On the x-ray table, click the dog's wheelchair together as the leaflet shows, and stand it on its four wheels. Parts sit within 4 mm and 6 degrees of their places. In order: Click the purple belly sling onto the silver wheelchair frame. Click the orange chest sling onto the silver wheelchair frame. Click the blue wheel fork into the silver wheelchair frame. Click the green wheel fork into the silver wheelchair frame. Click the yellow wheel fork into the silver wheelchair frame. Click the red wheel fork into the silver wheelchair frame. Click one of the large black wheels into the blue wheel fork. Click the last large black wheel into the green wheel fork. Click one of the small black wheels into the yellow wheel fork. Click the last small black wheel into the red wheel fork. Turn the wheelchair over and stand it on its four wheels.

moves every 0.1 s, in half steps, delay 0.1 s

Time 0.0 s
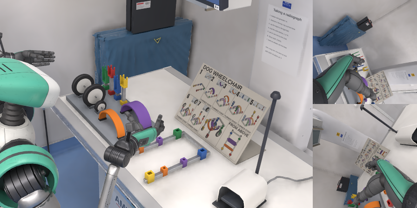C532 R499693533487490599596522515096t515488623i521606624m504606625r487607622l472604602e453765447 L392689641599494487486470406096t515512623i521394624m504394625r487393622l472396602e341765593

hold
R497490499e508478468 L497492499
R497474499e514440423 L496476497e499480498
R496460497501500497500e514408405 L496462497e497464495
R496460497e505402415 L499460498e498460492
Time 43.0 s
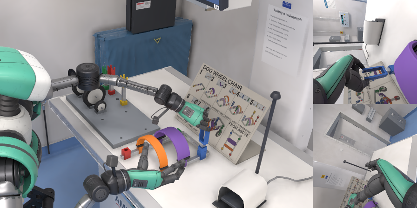C532 R514685471544490589589521459096t515488623i521606624m504606625r487607622l472604602e420743405 L560730576562567541441505581013t511471623i514430625m506455563r490457556l479458551e441696610

L502506503
hold
hold
hold
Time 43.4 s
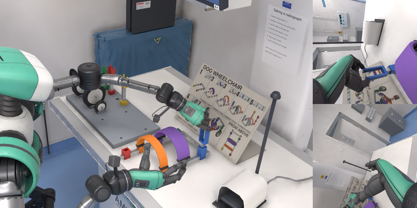C532 R515685471544490589589521459096t515488623i521606624m504606625r487607622l472604602e420743405 L560729576560569541442502581014t512472623i515431624m506455563r490457556l479458551e442695609

L499508503t504473490i505529490
L501506502t501490498i501510498
L500504500t500501500i500499500
L500502500i500499500
L502500499t500501499i500499500
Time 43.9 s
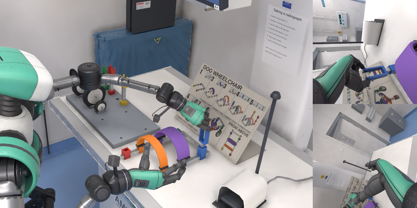C532 R515685471544490589589521459096t515488623i521606624m504606625r487607622l472604602e420743405 L560729576560569542441502581016t512474624i514430625m506455563r490457556l479458551e442695609

L501494497t500501500i500499500
L489470492t500506500i500495500m500500502r500501501l500501501
L474446490t502509500i501492500m500501506r500502504l501503503
L451438507499500498500t503508501r500501503l500502505
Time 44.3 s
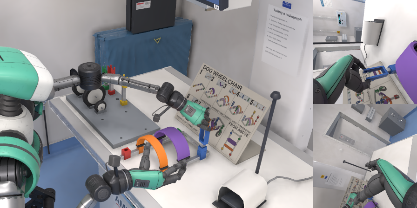C532 R515685471544490589589521459096t515488623i521606624m504606625r487607622l472604602e420743405 L559725575559569542441501581023t512479623i514425625m506456564r490458557l479459552e441693610

L434448530t502503501i500498501m500500506r500501507e448476559
L424468556i500502501m500500506l500500502e433484569
L420488574l500500502e424498572
L419500582i500502500m500500503r500500502e417508569
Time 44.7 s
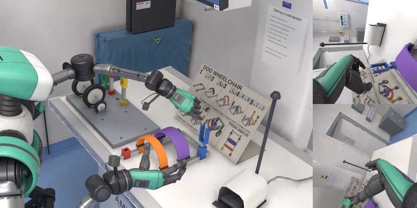C532 R515685471544490589589521459096t515488623i521606624m504606625r487607622l472604602e420743405 L545716582560568542441502581029t515484624i515422626m506456572r490460564l479461556e428690623

L421502581499502503500l500500502e411504561
L420496579
L419496580l501500502
L419500582
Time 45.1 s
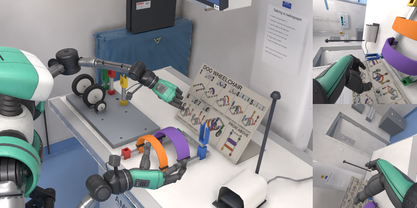C532 R515685471544490589589521459096t515488623i521606624m504606625r487607622l472604602e420743405 L528716598560569541442502582029t515483624i515423626m506456574r490460566l478461558e409691635

L422500582501500502500
L421500581
L419500580
L419498582
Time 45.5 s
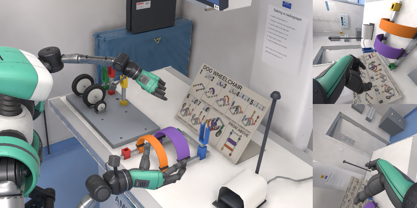C532 R515685471544490589589521459096t515488623i521606624m504606625r487607622l472604602e420743405 L511716615560569541442501582029t515483624i515423626m506456574r490460566l479461559e389693640

L419498582
L419500582
L419498582
L421498581
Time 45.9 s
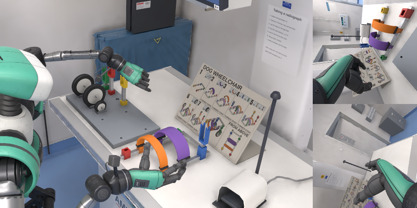C532 R515685471544490589589521459096t515488623i521606624m504606625r487607622l472604602e420743405 L496715629560569541442501582029t515483624i515423626m506456574r490460566l479461559e374694640

L420498579501500502500e430512486
L420498579e437516482
L421498581e444514481
L421498581e451516482
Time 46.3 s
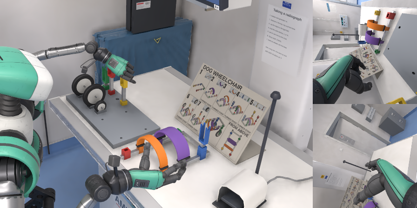C532 R515685471544490589589521459096t515488623i521606624m504606625r487607622l472604602e420743405 L477715648560569541442501582029t515483624i515423626m506456574r490460566l479461559e355697635

L422496578
L422498578501502502500
L420498579
L423496580
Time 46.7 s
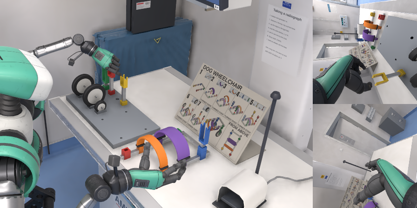C532 R515685471544490589589521459096t515488623i521606624m504606625r487607622l472604602e420743405 L460714664560569541443500582029t515483624i515423626m506456574r490460566l479461559e347700631

L422498578
L420498579
L423498580
L431506582
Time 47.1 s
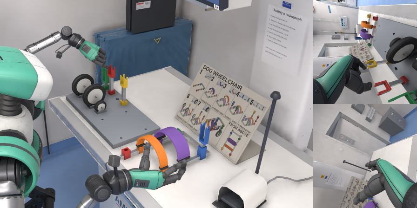C532 R515685471544490589589521459096t515488623i521606624m504606625r487607622l472604602e420743405 L446714678560569541443500582029t515483624i515423626m506456574r490460566l479461559e345701630

L446518583
L484538573
L522554556
L537550537
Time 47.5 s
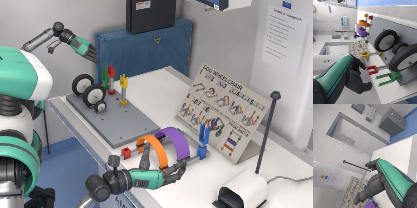C532 R515685471544490589589521459096t515488623i521606624m504606625r487607622l472604602e420743405 L436720696560569540443501582029t515483624i515423626m506456574r490460566l479461559e351700633

L531534522
L515516510
hold
hold
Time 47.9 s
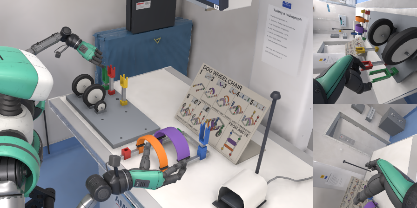C532 R515685471544490589589521459096t515488623i521606624m504606625r487607622l472604602e420743405 L441726701559570541443500582029t515483624i515423626m506456574r490460566l479461559e355700635

hold
L510510501501500502500t500499500
L517520506
L523524512
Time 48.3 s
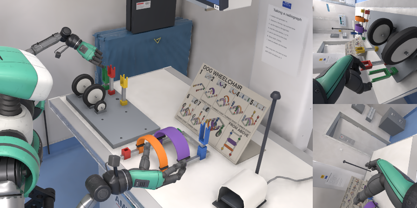C532 R515685471544490589589521459096t515488623i521606624m504606625r487607622l472604602e420743405 L442727701559570541443499582028t515483624i515423626m506456574r490460566l479461559e357700636

L522524515
L521524513
L516520512
L510510506
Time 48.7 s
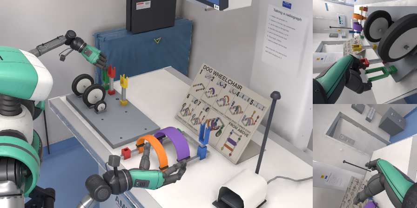C532 R515685471544490589589521459096t515488623i521606624m504606625r487607622l472604602e420743405 L446732704559570541443499582028t515483624i515423626m506456574r490460566l479461559e361699637

hold
hold
hold
Lt500498500i500502500
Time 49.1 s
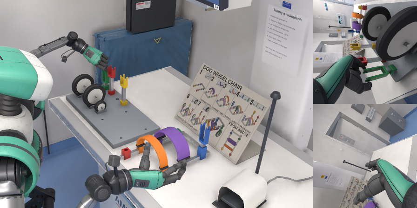C532 R515685471544490589589521459096t515488623i521606624m504606625r487607622l472604602e420743405 L447733704559570541443499582028t515483624i515423626m506456574r490460566l479461559e363699637

Lt500495500i500505500
Li500506500
Lt500495500i500506500
Lt500496500i500506500
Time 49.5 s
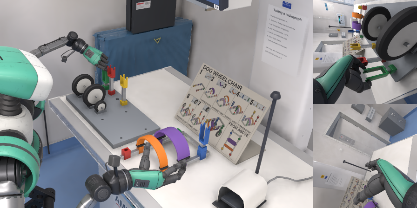C532 R515685471544490589589521459096t515488623i521606624m504606625r487607622l472604602e420743405 L447733704559570541443499582021t515478624i515428626m506456574r490460566l479461559e363699637

Lt500496500i500506500
Lt500496499i500505499
Lt501491498i501509498m500500498r500500498l500500498
Lt501486496i502513496m500500497r500500497
L500486500i502513496m500500497l501500497
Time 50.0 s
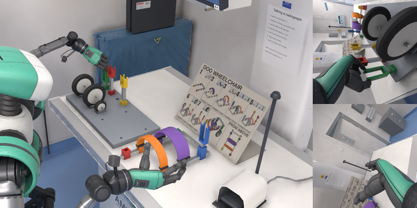C532 R515685471544490589589521459096t515488623i521606624m504606625r487607622l472604602e420743405 L447733704559570541443499582018t515476624i515431626m506456573r490460565l479461558e363699637

L500468500t501485497i502515496m500500497r500500497
L499446498m500500497r500500497l501500498
L502428499m500500497l500500498
L518422508t501483496i502517496m500500497r499500497l500500498
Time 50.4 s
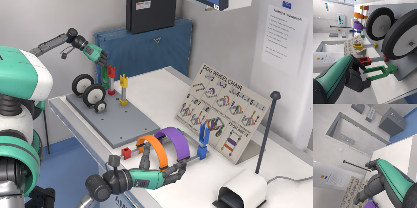C532 R515685471544490589589521459096t515488623i521606624m504606625r487607622l472604602e420743405 L447727705559570541443499582017t515476624i515432625m506456569r491460561l480461556e363698638

L538426520t501481495i502519495m500500497l500500498
L565450523m500500497r500499497l500499498
L587476516m500500497l500499498
L589494483m500499498r500499498
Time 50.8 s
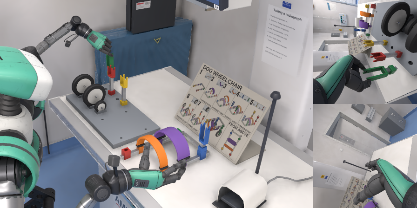C532 R515685471544490589589521459096t515488623i521606624m504606625r487607622l472604602e420743405 L456713708559570541443500582016t515476624i515432625m507456565r490459558l479460553e381692640

L579498445
L564500421m500499499r499499499l500499499
L559498412
L562502410
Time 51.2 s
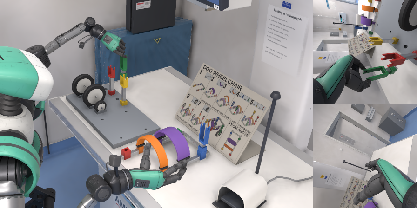C532 R515685471544490589589521459096t515488623i521606624m504606625r487607622l472604602e420743405 L473712697558570541443499582017t515475624i515432625m507455563r490458556l478459551e378693640

L564502409r500498499
L563502412
L561500413
L560500411
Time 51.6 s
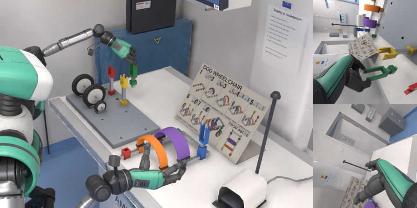C532 R515685471544490589589521459096t515488623i521606624m504606625r487607622l472604602e420743405 L486713679558570542443499582017t515475624i515432625m507455563r490457556l478459551e377694640

L560500411
L563500412
L564502414
Re500502500 L563500412e538486499
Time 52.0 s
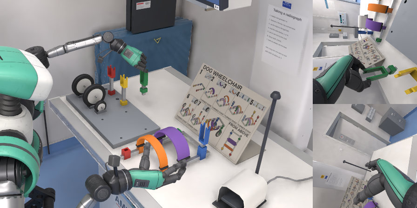C532 R515685471544490589589521459096t515488623i521606624m504606625r487607622l472604602e420743405 L500713660559570542443499582017t515475624i515432625m507455563r490457556l478459551e383693640

L561500413
L561498413
L560502411
L561500413
